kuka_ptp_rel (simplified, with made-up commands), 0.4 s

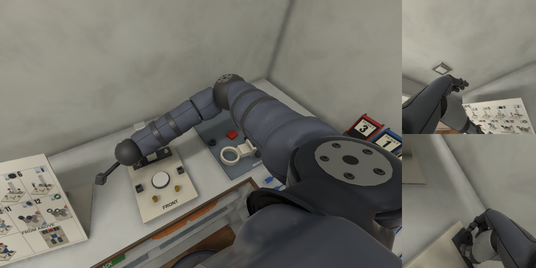R joints 73 28 -104 100 30 -74 79, 545 -93 47, 2 -21 -98, 99 12 0, 14, tips 15 27 124, 16 68 126, 7 45 70, -10 41 63, -22 40 56. L joints 103 47 -70 104 75 -96 54, 550 200 443, 0 0 -100, -100 0 0, 96, tips 15 12 123, 21 -106 124, 4 -106 125, -13 -107 122, -28 -104 102. Torso joints 738. Base. Head -40 50. Camera 109 -50 644, 49 -41 -77, -64 -76 0

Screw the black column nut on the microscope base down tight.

R: PTP_REL {A1 -0.05, A2 0.06, A3 -0.02, A4 -0.06, A5 -0.05, A6 0.12, A7 -0.02}
R: GRIP(20.2)
R: SET_thumb({thumb_x -10.2, thumb_y -23.7, thumb_z 6.6})
R: SET_index({index_x 3.3, index_y 24.0, index_z 6.7})
L: PTP_REL {A1 0.00, A2 -0.06, A3 -0.02, A4 -0.04, A5 -0.02, A6 -0.01, A7 0.01}
